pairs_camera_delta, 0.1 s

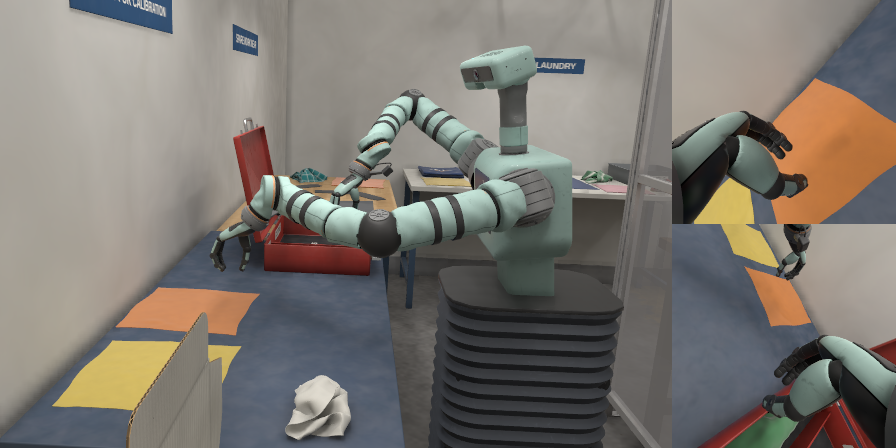R 26 -19 1629, 4 97 26, -92 14 -37, 23, tips 12 21 104, 18 57 105, 3 58 105. L -237 96 1387, -4 97 23, 100 5 -6, 30, tips 13 -18 104, 18 -61 105, 4 -61 105. Base. Camera 528, 4 -97 -23

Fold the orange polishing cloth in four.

R: position x=+0 y=+0 z=-1 thumb thumb_x=+0 thumb_y=+0 thumb_z=+0 index index_x=+0 index_y=+0 index_z=+0 middle middle_x=+0 middle_y=+0 middle_z=+0 | L: position x=+0 y=+0 z=-1 grip=+1 thumb thumb_x=+0 thumb_y=+0 thumb_z=+0 index index_x=+0 index_y=-1 index_z=+0 middle middle_x=+0 middle_y=-1 middle_z=+1 | base forward=+19 left=+50 turn_left=+0.0
